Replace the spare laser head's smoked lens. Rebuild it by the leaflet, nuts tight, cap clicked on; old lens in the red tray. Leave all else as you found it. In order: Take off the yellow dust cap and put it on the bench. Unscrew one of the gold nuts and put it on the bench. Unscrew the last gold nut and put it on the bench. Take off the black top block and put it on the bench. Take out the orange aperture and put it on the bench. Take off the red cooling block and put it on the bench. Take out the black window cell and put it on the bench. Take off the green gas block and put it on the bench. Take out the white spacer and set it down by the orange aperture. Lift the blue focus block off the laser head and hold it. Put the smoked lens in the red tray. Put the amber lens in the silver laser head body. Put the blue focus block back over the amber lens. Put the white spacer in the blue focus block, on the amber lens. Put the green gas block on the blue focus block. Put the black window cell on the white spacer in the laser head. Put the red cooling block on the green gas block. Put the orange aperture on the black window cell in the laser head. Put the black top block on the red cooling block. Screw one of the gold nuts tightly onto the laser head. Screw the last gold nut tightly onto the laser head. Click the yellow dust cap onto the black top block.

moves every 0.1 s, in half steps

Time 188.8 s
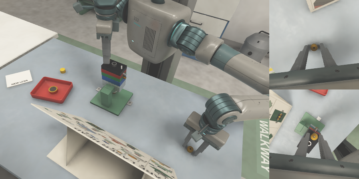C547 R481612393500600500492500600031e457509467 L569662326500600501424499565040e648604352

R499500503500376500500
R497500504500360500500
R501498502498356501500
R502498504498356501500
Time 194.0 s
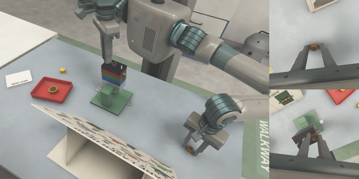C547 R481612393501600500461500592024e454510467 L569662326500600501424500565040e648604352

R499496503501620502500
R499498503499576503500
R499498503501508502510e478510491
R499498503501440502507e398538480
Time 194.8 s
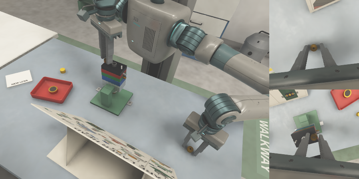C547 R481612393500600500429499571031e444516464 L568662326500600501424500565040e648604352

R501498502499356498500
R499500503499356498500
R499500503500356500500e434564467
R499500503500356500500
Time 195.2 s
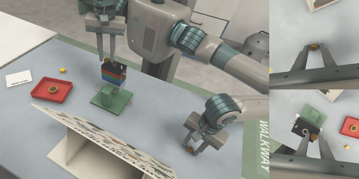C547 R480612393500600500400500495031e430527459 L568662326500600501424500565040e648604352

R502498504500356500500e452562468
R499498503500354500500
R499498503500354500500
R499500503500354500500e461566465
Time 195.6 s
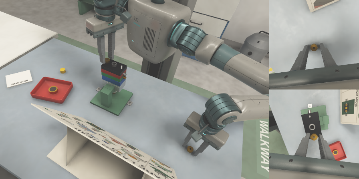C547 R481612393500600500437500422031e422537454 L568662326500600501424500565040e648604352

R500500504500358500500
R500500504500362500500
R500498504500364500500e484546475
R499498503501362502500
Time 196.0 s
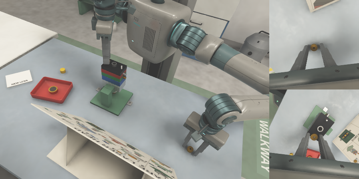C547 R480612393500600500512500401031e417547450 L568662326500600501424500565040e648604352

R501498502501358502500e490546474
R502500504501356502500
R501500502500354500500
R499500503500354500500e490558469
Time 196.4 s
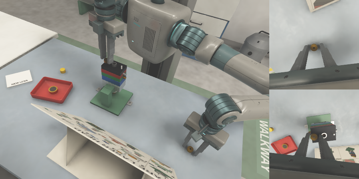C547 R481612393500600500581500442031e414555445 L568662326500600501424500565040e648604352

R499500503500354500500
R500498504501356502500
R502498504501372502500
R501498502500416500500
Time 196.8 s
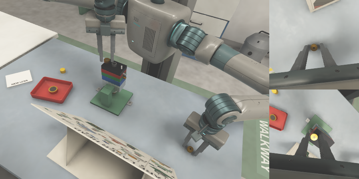C547 R481612393500600500599500517031e413565441 L568662326500600501424500565040e648604352

R499498503500458500500
hold
R500498504
hold
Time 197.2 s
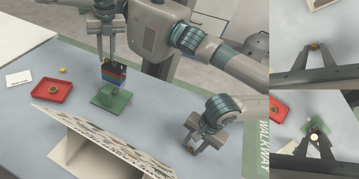C547 R480612393500600500596500527031e413567440 L568662326500600501424500565040e648604352

R501500502500504500469e503490501
R501500502500538500500e506452522
R499500503500584500500
R499498503498622501500e510428535
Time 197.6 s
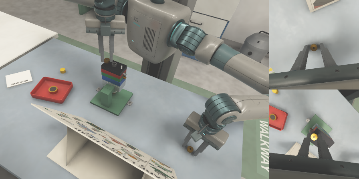C547 R481612393500600500600500501022e414561442 L568662326500600501424500565040e648604352

R500498504500640500500
R500498504500644500500e516436530
R500498504500644500500
R500498504500642500500e517454521
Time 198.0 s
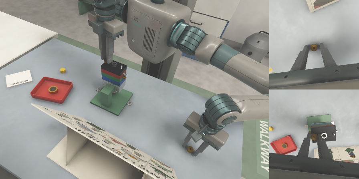C547 R480612393500600500569500428022e416551448 L568662326500600501424500565040e648604352

R502498504500638500500
R502498504500638500500
R501498502500640500500e527446525
R501498502500642500500
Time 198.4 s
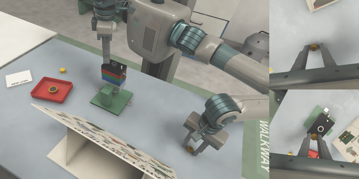C547 R480612393500600500496500400022e419543451 L568662326500600501424500565040e648604352

R501498502498644501500
R501498502498646501500e542436529
R501498502498646501500
R501498502498646501500e556434529
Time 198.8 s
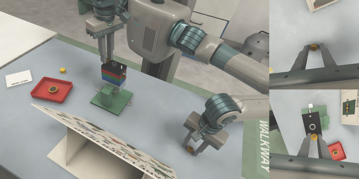C547 R480612393500600500423500436022e425533456 L568662326500600501424500565040e648604352

R501498502498644501500
R501498502498646501500e566436528
R501498502500646500500
R501498502500646500500
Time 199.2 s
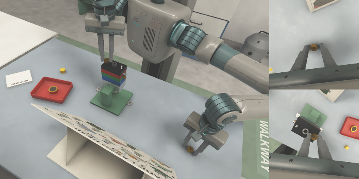C547 R481613393501600500401501514022e435522461 L568662326500600501424500565040e648604352

R499498503500644500500e585442522
R499498503501644502500
R499498503499646503500
R499498503499646503500
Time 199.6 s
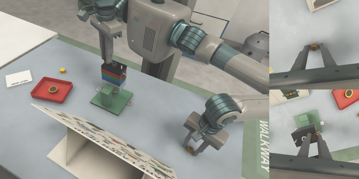C547 R481613393501600500444500583022e449513465 L569662326500600501424500565040e648604352

R499496503501646502500
R499496503501644502500
R499496503501642502500
R499496503501616502500
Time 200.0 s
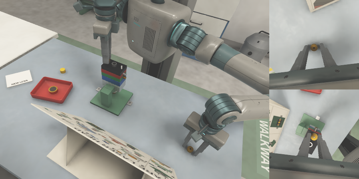C547 R481613393501600500524500597022e465507468 L568662326500600501424500565040e648604352

R499496503501572502500
R499496503501506502510e488506494
R499496503500438500509e434516491
R497498504500390500500
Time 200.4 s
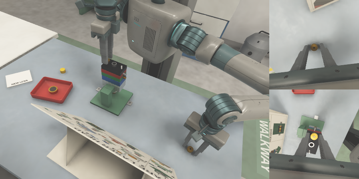C547 R481612393500600500524500597031e468506468 L569662326500600501424499565040e648604352

R497500504500364500500
R499500503500356500500
R502498504500354500500
R501498502500356500500
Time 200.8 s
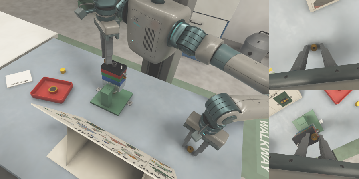C547 R481612393500600501445499584031e450512465 L568662326500600501424500565040e648604352

R499498503500356500500
R499500503499356498500e418558472
R499500503499354498500
R500498504499356498500
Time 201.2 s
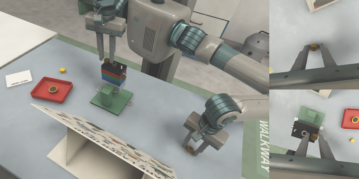C547 R480612393500600500401500516031e436521462 L568662326500600501424500565040e648604352

R500498504500356500500
R499498503500356500500e444566467
R501500502500354500500
R501500502500354500500
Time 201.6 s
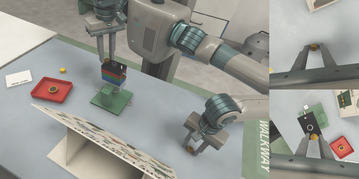C547 R481612393500600500422500437031e426532457 L568662326500600501424500565040e648604352

R501500502500354500500e459566464
R499500503500356500500
R499498503500356500500
R500498504500356500500e473564466
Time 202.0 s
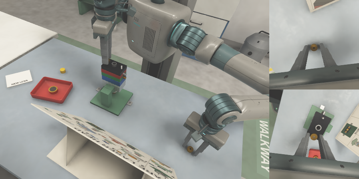C547 R481612393500600500494500400031e419543451 L568662326500600501424500565040e648604352

R500498504500354500500
R500500504500354500500e483560468
R501500502500354500500
R501500502501354502500
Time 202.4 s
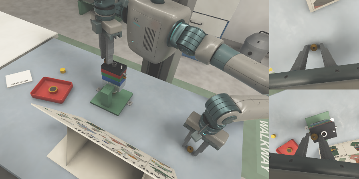C547 R480612393500600500570500429031e415553447 L568662326500600501424500565040e648604352

R501498502501356502500e493558466
R500498504501356502500
R500498504500356500500e495554471
R500500504500380500500
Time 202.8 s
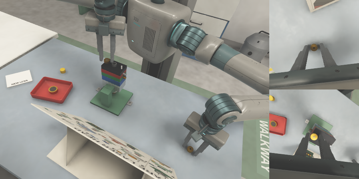C547 R481612393500600500600500504031e413563442 L568662326500600501424500565040e648604352

R499500503500424500500
R501500502500490500469e503480507
R501498502500560500500e508442527
R500498504500610500500
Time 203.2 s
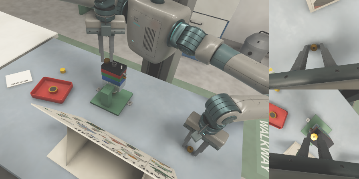C547 R481613393500600500600500507022e413562442 L568662326500600501424500565040e648604352

R500498504500636500500
R500498504500644500500e515438528
R500496504500646500500
R500496504500644500500
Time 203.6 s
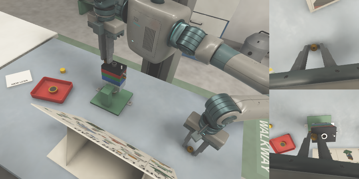C547 R480613393500600500573500432022e415552447 L568662326500600501424500565040e648604352

R502496504500640500500e517456518
R502496504500636500500
R502496504500638500500
R502496504500642500500e532442525
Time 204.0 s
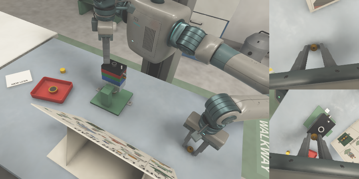C547 R480613393500600500502500400022e418544451 L568662326500600501424500565040e648604352

R502496504500644500500
R501496502500646500500
R501496502500646500500e549436528
R501496502500646500500
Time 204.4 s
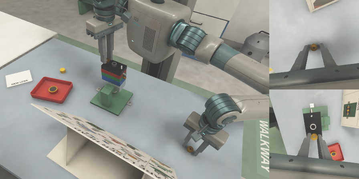C547 R480613393500600501427501431022e424534456 L568662326500600501424500565040e648604353

R501496502498646501500
R501496502498646501500e564436527
R501496502498646501500
R501496502499644503500
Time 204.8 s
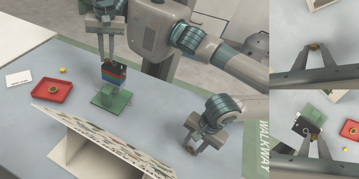C547 R481613393501600500400501508022e434523461 L568662326500600501424500565040e648604352

R501496502501644502500e584442522
R499496503501646502500
R499496503501646502500
R499496503499646503500
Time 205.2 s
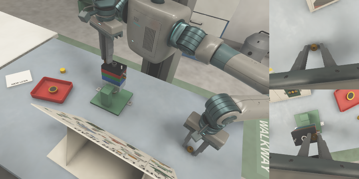C547 R481613393501600500439500579022e447514465 L569662326500600501424500565040e648604352

R499496503499646503500e609458515
R499496503499630503500
R499496503501588502500
R499496503500546500500
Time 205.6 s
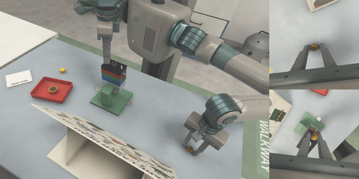C547 R481613393500600500500500600024e463508468 L569662326500600501424499565040e648604352

hold
hold
hold
R499496503501540502500e493502494
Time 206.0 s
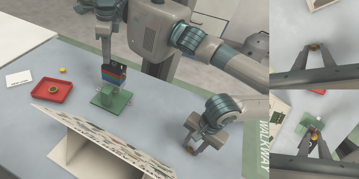C547 R481613393500600500504500600024e464507468 L568662326500600501424500565040e648604352

R499496503501576502500e483506492
R499496503500578500500e481506493
R499496503500550500500
hold
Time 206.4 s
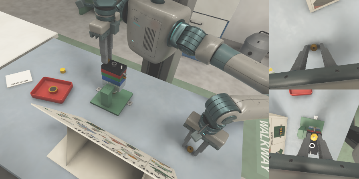C547 R480613393500600500540500592023e461508467 L568662326500600501424500565040e648604352

hold
hold
hold
R501496502499540498500e496502497
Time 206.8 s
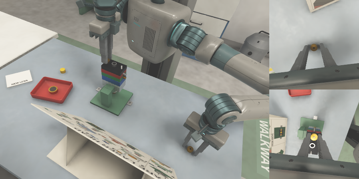C547 R480613393500600500542500591022e462508467 L568662326500600501424500565040e648604352

R501496502497576499500
R499496503498578501500
hold
R499498503500520500500
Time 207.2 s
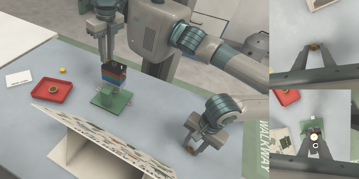C547 R481613393499600500571500571024e466507468 L569662326500600501424500565040e648604352

hold
R499498503
hold
R499498503500492500510
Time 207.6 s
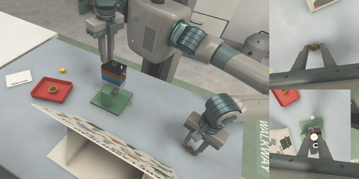C547 R481613393500600500571500570024e466507468 L568662326500600501424500565040e648604352

R499498503500468500507e458514491
R500498504500434500500e420528485
R500498504500398500500
R499498503500374500500
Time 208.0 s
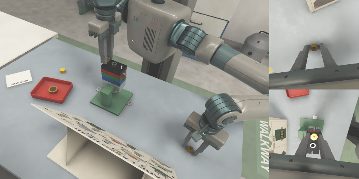C547 R480612393500600500539500592031e456510467 L568662326500600501424500565040e648604352

R501498502500362500500
R501498502500366500500
R501500502500386500500
R499498503500416500500
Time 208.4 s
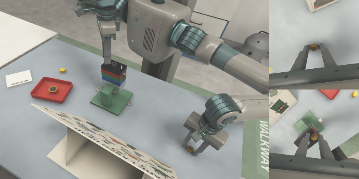C547 R480612393500600500467500594031e441518463 L568662326500600501424500565040e648604352

hold
R500498504500500500469
R502498504500554500500
R502500504500578500500
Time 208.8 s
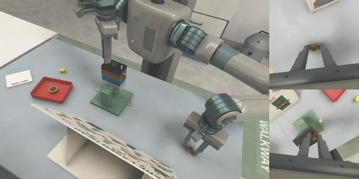C547 R481612393500600500470500595022e439519463 L568662326500600501424500565040e648604352

R501498502498564501500
hold
hold
hold
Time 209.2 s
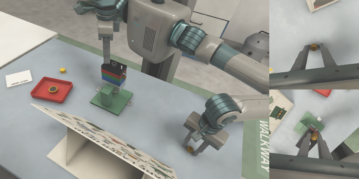C547 R481612393500600500490500599023e443516464 L568662326500600501424500565040e648604352

hold
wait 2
R499498503500502500517 L501498502498498501460
hold
hold
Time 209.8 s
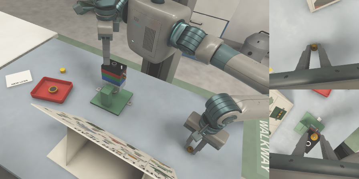C547 R481612393500600500491500600040e443516464 L569662326500600500424500565024e649604353

L499496503500500500500
R500490504 L499488503
R500472504 L499470503
R499444503 L496442506
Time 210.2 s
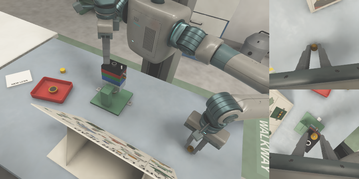C547 R480610393500600500491500600040e444516465 L568660326499600500424499565024e648604352

R499410503 L490410511499496498500
R489406510500502500504 L474394524499486498500
R465438523500506500500 L452398543500474500500
R440492537500510500500 L431414559500464500500
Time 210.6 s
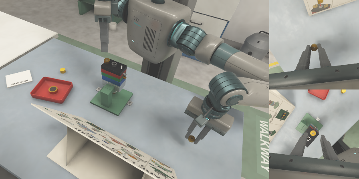C547 R478598394500600500493500600044e444513470 L564644330500600500418500558024e645597349

R419538545500512500500 L417430572502458499500
R410566549500512500500 L412436575502456499500
R408580552500512500500 L411440578502454499500
R408582552500510500500e440522537 L411442578501454502500
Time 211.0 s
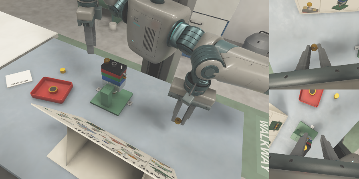C547 R463608402500600500500500600044e434515477 L549633341501600500406501535024e634584343

R408584554500510500500e437526536 L411444578501454502500
R408582554500510500500e421544533 L411444578501454502500
R408584554500510500500e414554534 L411442578501452502500
R408584552500510500500e408564535 L409442578501452502500
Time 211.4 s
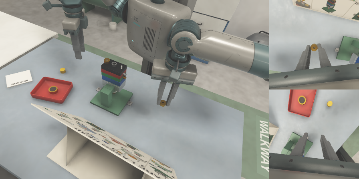C547 R448622410501600500505500600044e421521483 L534624354500600499400500509024e619568339

R408584552500510500500e407572537 L409442578503452501500
R409582552499512503500e398588542 L411440578503454501500
R409582552499512503500e398600546 L410440576501454502500e398400522
R409582552499510503500e402606551 L410442576501454502500e397402531
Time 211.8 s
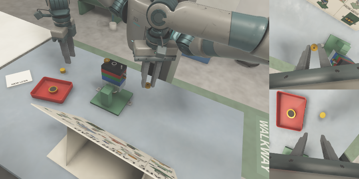C547 R432636418500600500512500599044e405535491 L519615366500600500402500482024e602551340

R409582552500510500500e407614557 L409442578500454500500
R417576548500510500500e425600553 L409446578500454500500
R432562539e447580543 L407452579500454500500
R453542527501506502500e465556530 L415464573501458502500
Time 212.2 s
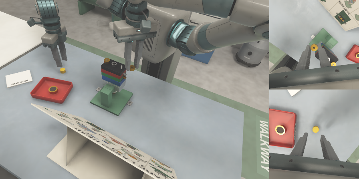C547 R420648425501600500517500599044e392551500 L505607377501600499409500460024e585535347

L433478560501466502500
R492506506 L455490541501476502500
L477496522
hold
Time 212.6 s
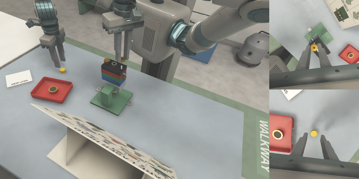C547 R417651427500600500518500598044e390555502 L496604385501600500417500445024e574528353

L499498503
hold
hold
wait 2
L504500500
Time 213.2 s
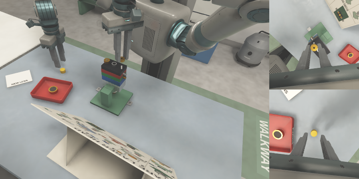C547 R417651427500600500518500598044e390555502 L495604386500600500417500445024e573528353

R504498498
L504500500
hold
hold
hold
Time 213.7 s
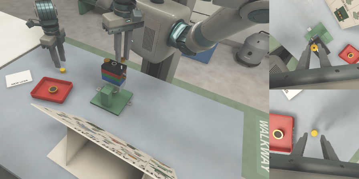C547 R417651426500600500518500598044e390555502 L496604385500600500417500445024e574528353

R501510502 L503502501500490500500
R502524504 L503504501500482500500
R502546504 L503508501500472500500
R502560504e475556490 L503510501500466500500
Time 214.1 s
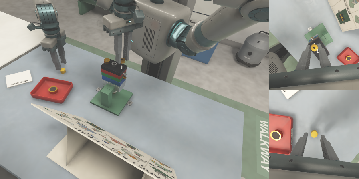C547 R417655426500600500518500598044e389557501 L496606385500600500423500436024e574527354

R501560502e473560490 L503514501500464500500
R501546502e481548492 L501518502500468500500
R501526502 L501522502500478500500
L503522501
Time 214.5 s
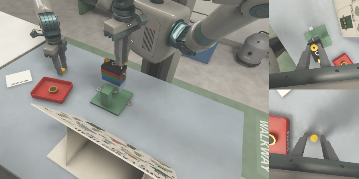C547 R417663427500600500518500598044e386565499 L496609385501600500435500424024e574526355

L503516501
hold
hold
hold
L503498501
